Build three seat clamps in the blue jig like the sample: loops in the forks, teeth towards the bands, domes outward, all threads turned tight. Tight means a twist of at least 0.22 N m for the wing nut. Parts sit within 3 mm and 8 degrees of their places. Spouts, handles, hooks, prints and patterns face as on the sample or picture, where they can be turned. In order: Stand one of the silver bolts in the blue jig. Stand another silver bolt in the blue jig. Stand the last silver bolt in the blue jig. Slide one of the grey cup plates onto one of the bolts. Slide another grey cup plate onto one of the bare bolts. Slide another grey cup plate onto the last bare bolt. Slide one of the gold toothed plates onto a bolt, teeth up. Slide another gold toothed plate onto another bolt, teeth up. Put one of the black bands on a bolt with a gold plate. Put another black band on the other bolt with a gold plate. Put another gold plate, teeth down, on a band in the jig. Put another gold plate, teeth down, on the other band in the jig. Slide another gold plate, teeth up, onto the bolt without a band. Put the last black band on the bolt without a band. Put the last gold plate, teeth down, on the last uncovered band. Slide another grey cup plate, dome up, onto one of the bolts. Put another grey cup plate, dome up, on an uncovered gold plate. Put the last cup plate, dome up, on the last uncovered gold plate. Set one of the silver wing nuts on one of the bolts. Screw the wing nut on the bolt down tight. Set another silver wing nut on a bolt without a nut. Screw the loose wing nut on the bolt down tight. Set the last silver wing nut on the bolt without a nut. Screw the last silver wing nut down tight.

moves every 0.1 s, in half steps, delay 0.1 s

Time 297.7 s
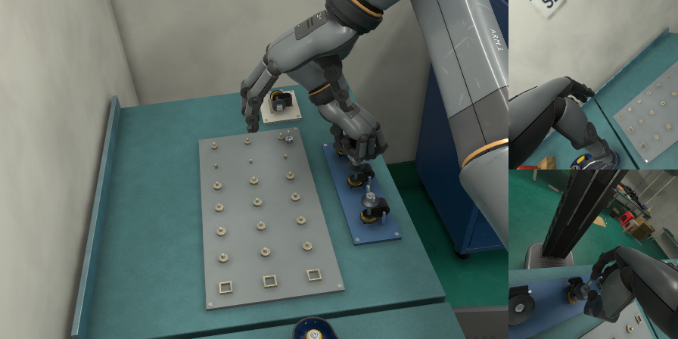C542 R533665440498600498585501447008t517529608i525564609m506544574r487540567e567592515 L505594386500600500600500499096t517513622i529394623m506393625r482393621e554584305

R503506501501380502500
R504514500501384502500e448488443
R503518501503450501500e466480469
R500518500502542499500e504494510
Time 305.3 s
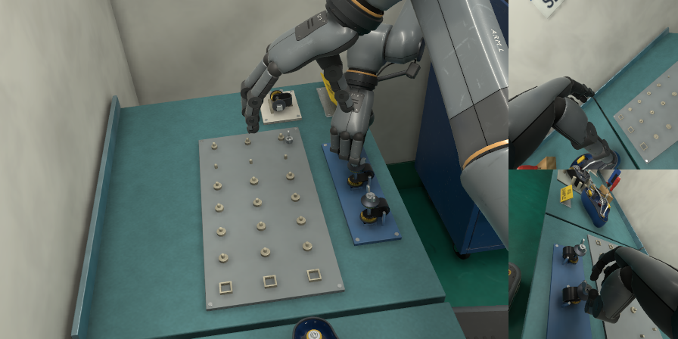C542 R532666442499600500472500404006t517531608i525562609m506544575r487540566e591588529 L505594386500600500600500499096t517513622i529394623m506393625r482393621e554584305

R500496496498398501500
R503496493499392498500
R503496493499384498500
R503498493500380500500
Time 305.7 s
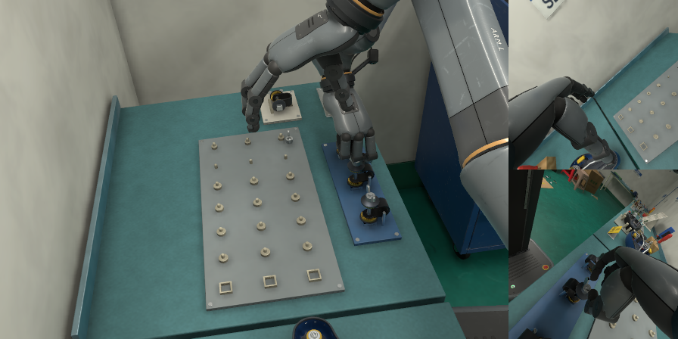C542 R532665441498600499536500407006t517530608i525562609m506544575r487540566e579589524 L506594386500600500600500499096t517513622i529394623m506393625r482393621e554584305

R504500495502380499500
R503498498503380501500e423506433
R504498500503380501500
R504504500503380501500
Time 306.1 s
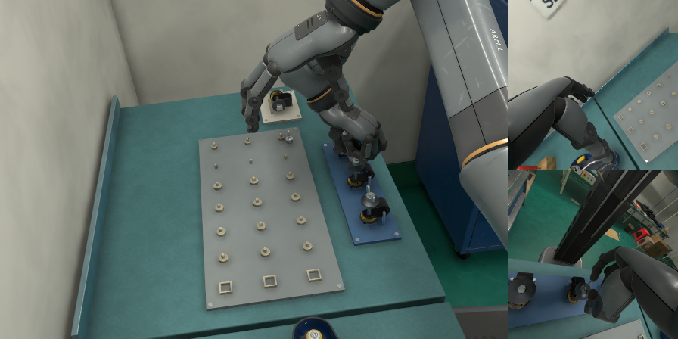C542 R533665440498600498595501467006t517530608i525562609m506544575r487540566e563593511 L505594386500600500600500499096t517513622i529394623m506393625r482393621e554584305

R504514500501384502500e448488443
R503518501500450500500e469480472
R500518500502544499500e505494511
R498514501501602497500e537512540
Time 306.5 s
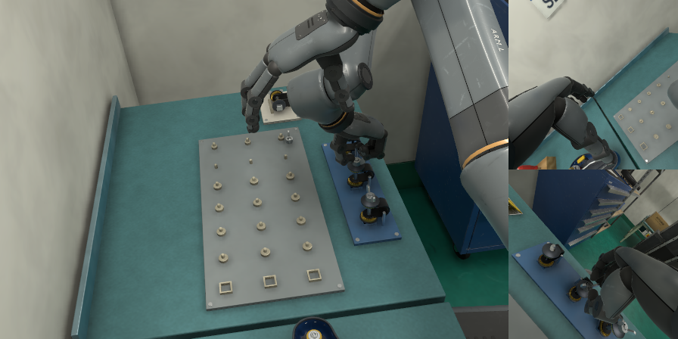C542 R534667440498600498594502535006t517530608i525562609m506544575r487540566e553591502 L505594385500600500600500499096t517513622i529394623m506393625r482393621e554584305

R497506502499616498500e557514557
R497500502499620498500
R497498502499620498500
R497498502499620498500
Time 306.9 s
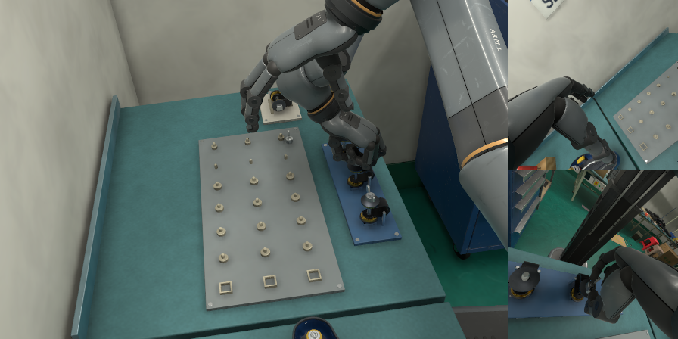C542 R533669440499600499585501448006t517530608i525562609m506544575r487540566e567593515 L505594386500600500600500498096t517513622i529394623m506393625r482393621e554584305

R497500502499620498500
R499500503499616498500
R500500504498612501500
R500500504498606501500t501501500
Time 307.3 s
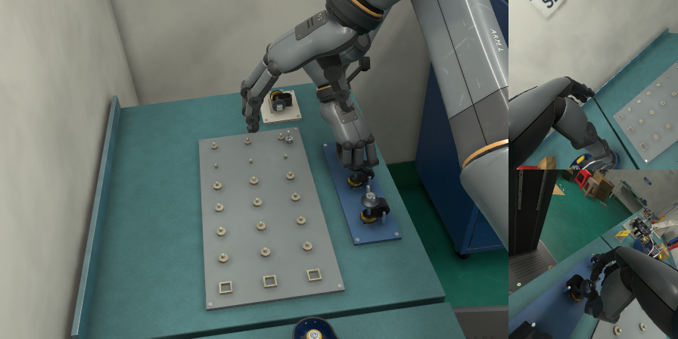C542 R532670441499600500516500401006t517530608i525562609m506544575r487540566e584588527 L505594386500600500600500498096t517513622i529394623m506393625r482393621e554584305

R501498502497596499500e581516520
R502498499497590499500
R503498498498592501500i500500499
R503498498498600501500e616606463
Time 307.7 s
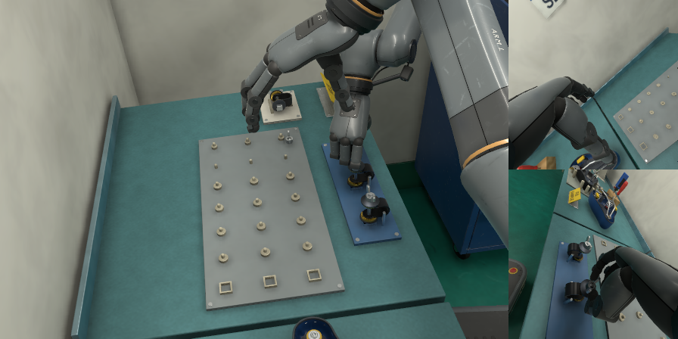C542 R532670442500600499449499414006t517530608i525562609m506544575r487540566e601596528 L505594386500600500600500498096t517513622i529394623m506393625r482393621e555584305

R501498502498608501500
R502498503501616502500t502500500i500499500
R503498505503620501500
R502500503502622499500e558600362
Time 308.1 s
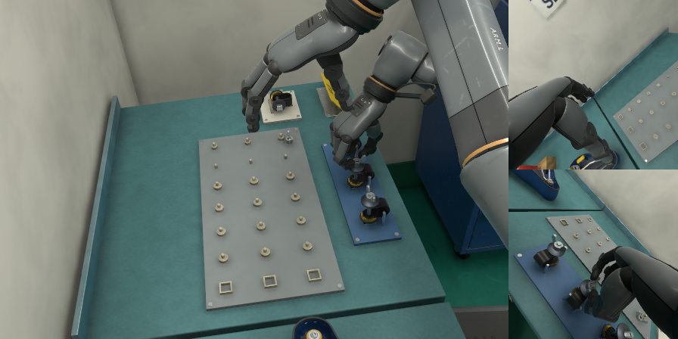C542 R533670442500600498406499465006t517530608i525563608m506544575r487540566e619616516 L506594386500600500600500499096t517513622i529394623m506393625r482393621e554584305

R501496502501570502500
R500492500501476502500
R497492502501408502500t500501499
R497490502501384502500e433396627
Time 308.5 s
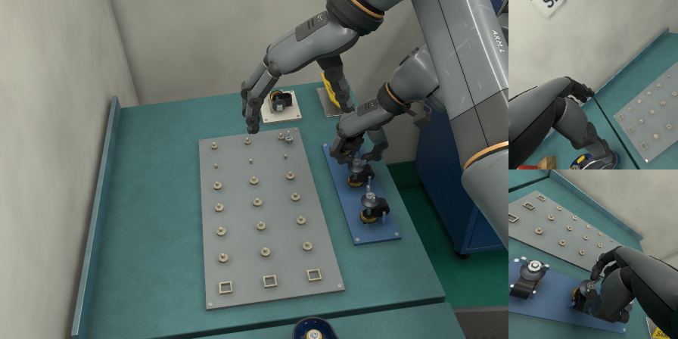C542 R533669442499600499400499505006t518530608i525562609m506544575r487540566e626626503 L505594385500600500600500499096t517513622i529394623m506393625r482393621e555584305

R496488500501386502500t499500500e405378616
R497488495500392500500e393374589
R497488495498400501500e392380558
R496488498497406499500e397396531
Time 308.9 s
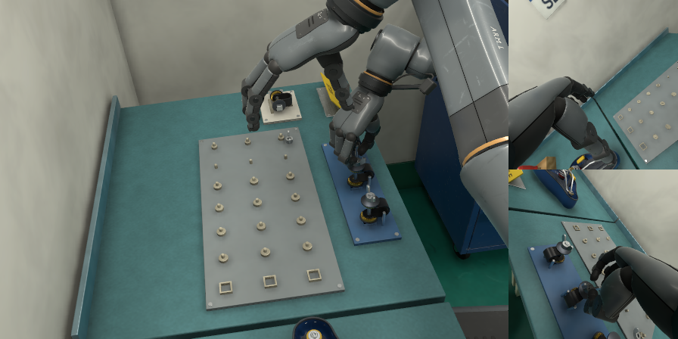C542 R533667442499600500435499424006t518531607i525562609m506544575r487540566e603597528 L505594386500600500600500499096t517513622i529394623m506393625r482393621e554584305

R498490501499408498500
R498492501500406500500
R501494497498402501500
R502496492499396498500
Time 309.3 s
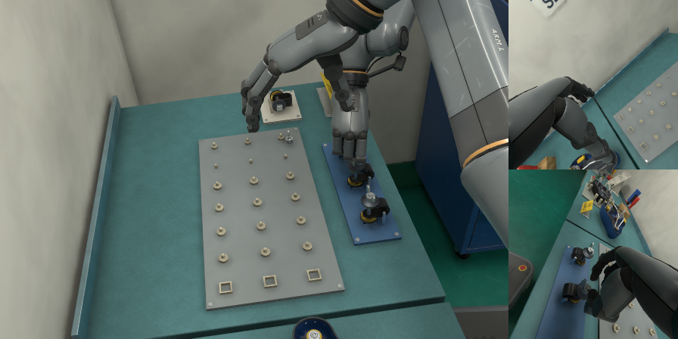C542 R532666442498600500498500400006t518530608i525562609m506544575r487540566e585586528 L505594386500600500600500499096t517513622i529394623m506393625r482393621e554584305

R502496492499388498500
R503498493499382498500
R504498495500380500500
R505498497500380500500
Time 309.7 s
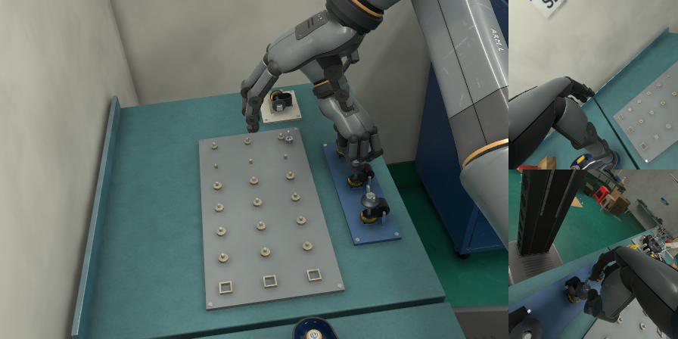C542 R533665441498600498572500430006t518530608i525562609m506544575r487540566e568591517 L505594386500600500600500499096t517513622i529394623m506393625r482393621e554584305

R505498497503380501500
R505500497503380501500
R504508500503380501500e446496440
R504516500501408502500e452478454
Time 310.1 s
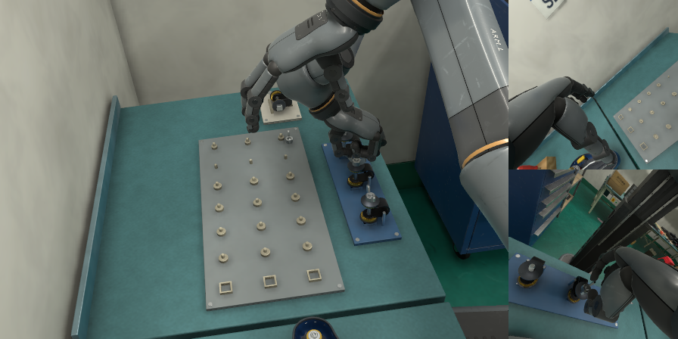C542 R534666440499600498599502510006t518530608i525562609m506544575r487540566e556593504 L505594386500600500600500499096t517513622i529394623m506393625r482393621e554584305

R502518499500494500500e484484489
R499516498501576497500e520502525
R497510502501612497500e547516548
R497504502499616498500
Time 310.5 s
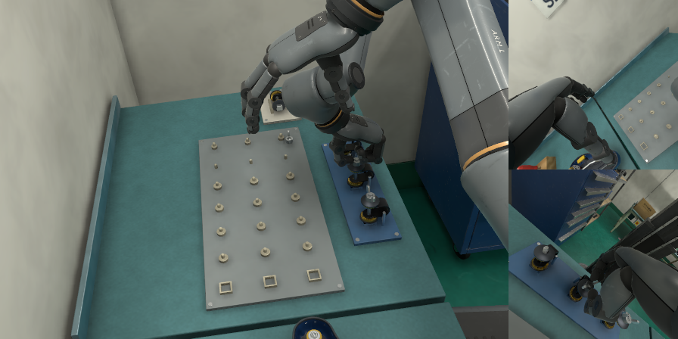C542 R533669440499600499600501500006t517530608i525562609m506544575r487540566e558592507 L505594385500600500600500499096t517513622i529394623m506393625r482393621e554584305

R497500502499618498500
R498498501499618498500i500501500
R498500501499618498500
R498500504499618498500
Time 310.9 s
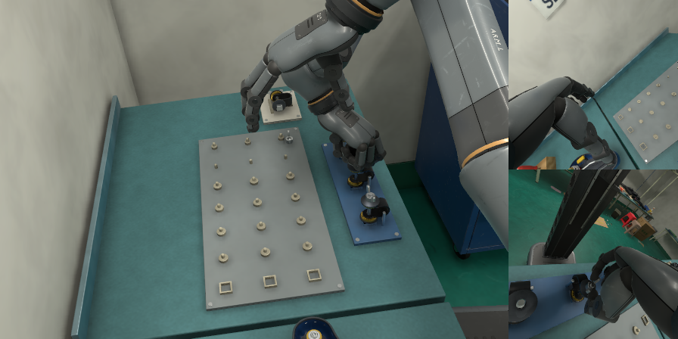C542 R533669441499600499565500424006t517530608i525562609m506544575r487540566e573591520 L505594386500600500600500498096t517513622i529394623m506393625r482393621e554584305

R498500504500614500500i500500501
R499500503498608501500
R501500502498598501500t501501500
R503498501497590499500e582524517
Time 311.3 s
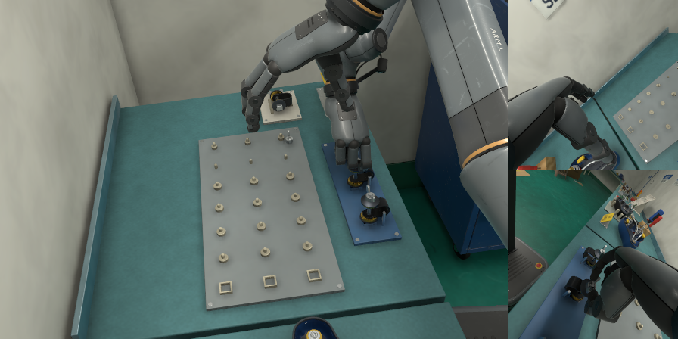C542 R532670442499600500490500401006t517530608i525563609m506544575r487540566e588587529 L506594386500600500600500498096t517513622i529394623m506393625r482393621e554584305

R503498498497588499500
R503500498498592501500
R503500501499594503500e611606459
R500498504499580503500i500499499
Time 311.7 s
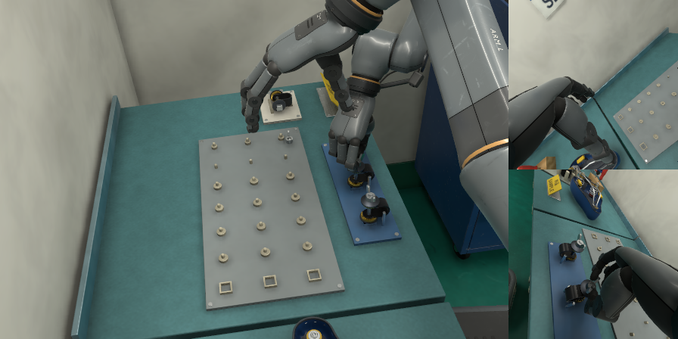C542 R533670442500600499431499427006t517530608i525563610m506544575r487540566e608603526 L505594386500600500600500499096t517513622i529394623m506393625r482393621e554584305

R500498504501560502500
R498500501501546502500
R500500500500542500500
R501498502500542500500
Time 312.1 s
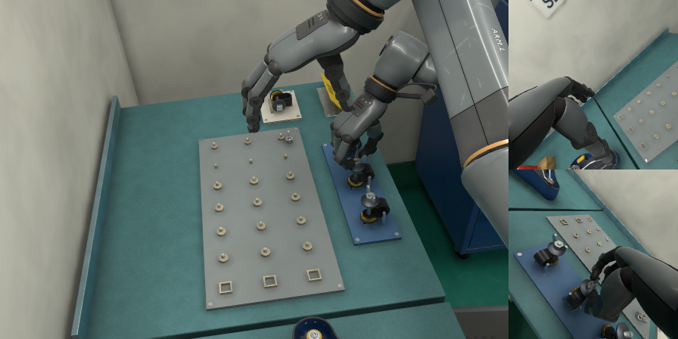C542 R533670442499600498408498462006t517530608i525562609m506544575r487540566e619615517 L505594386500600500600500499096t517513622i529394623m506393625r482393621e554584305

R501498502500542500500
R502500499500542500500
R502500499502542499500i500499499
R500500500502542499500t502501499
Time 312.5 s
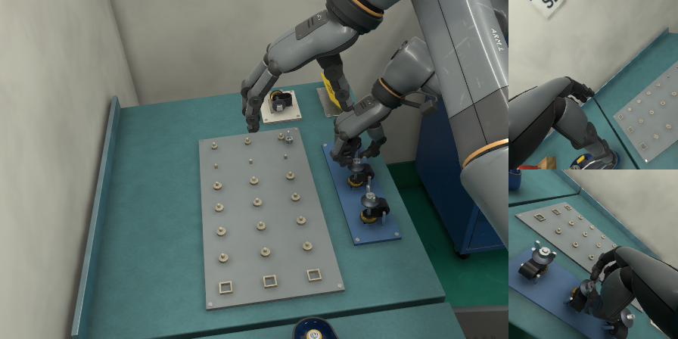C542 R533670442499600498401499488006t517530608i525562609m506544575r487540566e624622509 L506594386500600500600500499096t517513622i529394623m506393625r482393621e554584305

R500500500500540500500e507530455
R503500501500540500500
R503500501502540499500
R502500499502526499500
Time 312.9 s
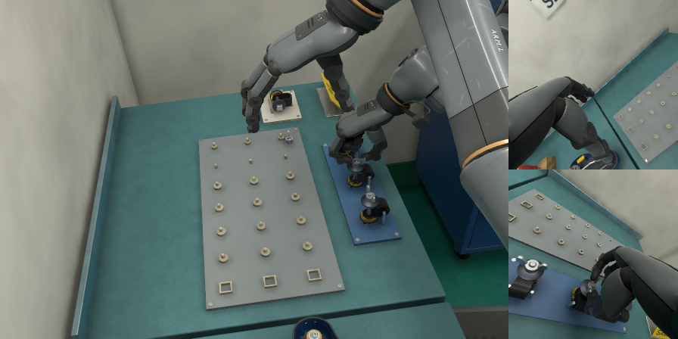C542 R533670442499600498402499522006t517530607i525563609m506544575r487540566e627630497 L505594386500600500600500499096t517513622i529394623m506393625r482393621e554584305

Rt503502500
R500500500500502500500
hold
hold
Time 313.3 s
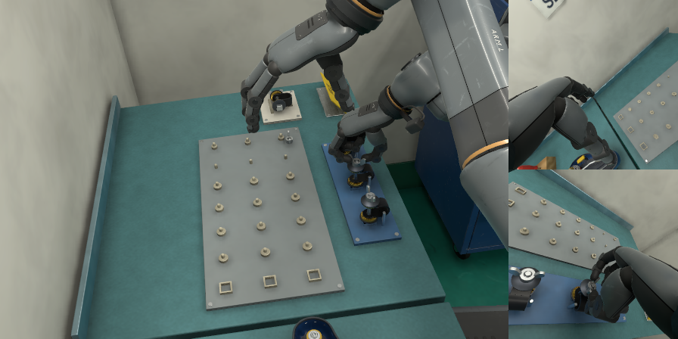C542 R534670442499600499404499529006t517530608i525563609m506544575r487540566e627631495 L505594386500600500600500499096t517513622i529394623m506393625r482393621e554584305

R497496499501452502500t503502499i500498500
R496492500501402502500e472426617
R496488500500382500500e444396637
R497488499498382501500t499500500i500501500e419378624
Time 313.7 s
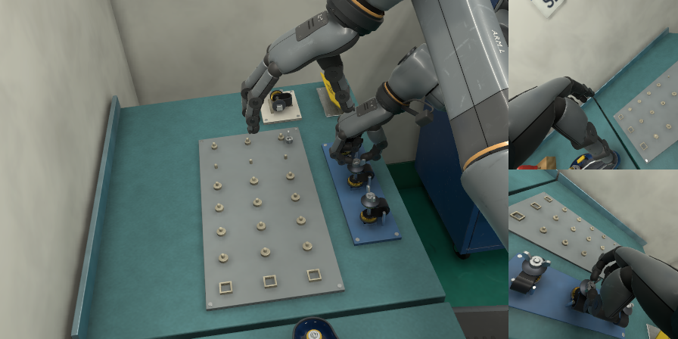C542 R533669442499600500400499495004t519531607i525561609m506544575r487540566e624624507 L506594385500600500600500499096t517513622i529394623m506393625r482393621e554584305

R498488497498390501500t498499500
R499490494498396501500
R498490497498402501500
R496490500500410500500
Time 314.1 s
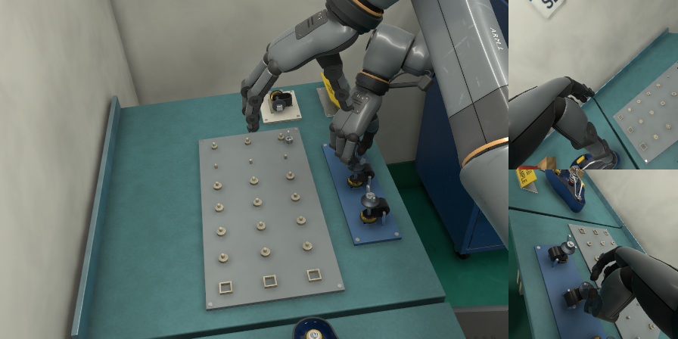C542 R533667441498600500442499418005t518531607i525562609m506544575r487540566e599593529 L505594386500600500600500499096t517513622i529394623m506393625r482393621e554584305

R497490502500412500500e412438499
R499494498499408498500e424476484
R501496494499400498500
R503496493499392498500
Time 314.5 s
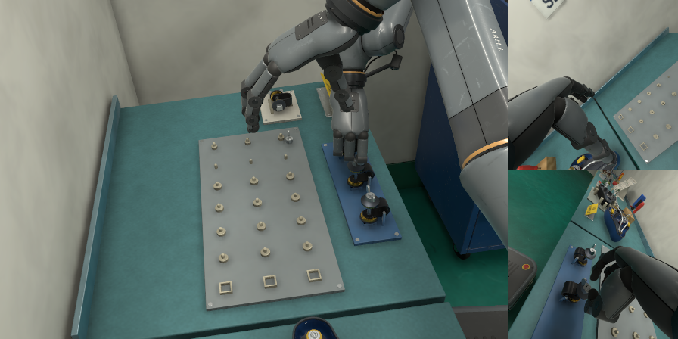C542 R532666442498600500505500400005t517531607i525562609m506544575r487540566e582586527 L506594386500600500600500499096t517513622i529394623m506393625r482393621e554584305

R501496494499386498500
R502498496500380500500
R504498495500380500500
R505498497500380500500
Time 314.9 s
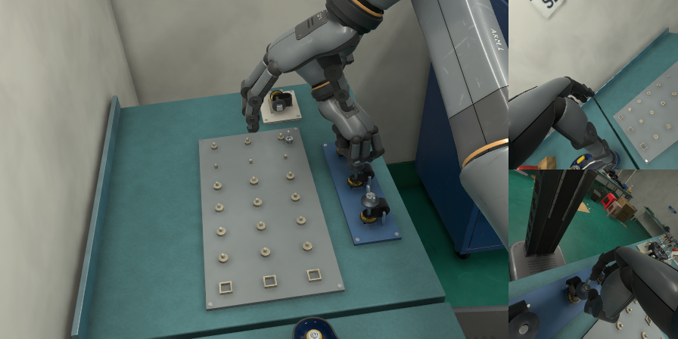C542 R533666441498600499570500429005t517531607i525562609m506544575r487540566e570590519 L505594386500600500600500499096t517513622i529394623m506393625r482393621e554584305

R503498498501380502500e433502434
R504504500503380501500
R504512500503380501500e449496442
R503514501503410501500e462490458
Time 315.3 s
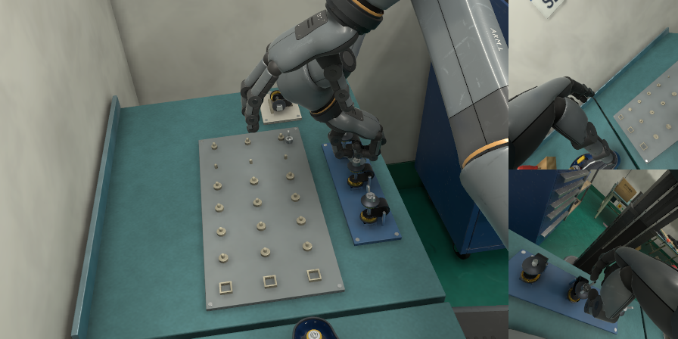C542 R534666440499600498598501519005t517531607i525562609m506544575r487540566e554592502 L505594386500600500600500499096t517513622i529394623m506393625r482393621e554584305

R501506502501458502500e481488481
hold
hold
hold
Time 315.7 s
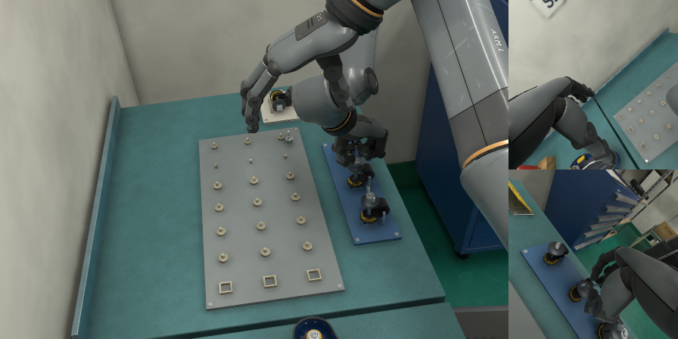C542 R534667440499600498588502547005t517531607i525562609m506544575r487540566e552590500 L505594386500600500600500499096t517513622i529394623m506393625r482393621e554584305

hold
R499508498502532499500
R499514498502564499500
R498512501499576498500
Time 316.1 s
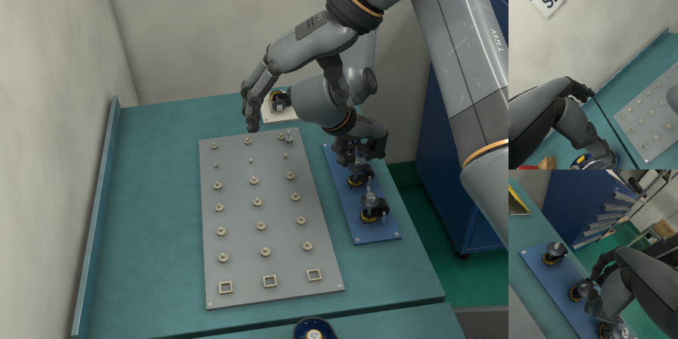C542 R534668440499600499592502539005t517531607i525562609m506544575r487540566e552591501 L505594386500600500600500499096t517513622i529394623m506393625r482393621e554584305

R498504501497574499500
R498500501500564500500
R497498499500552500500
R499500498499546498500t500500501
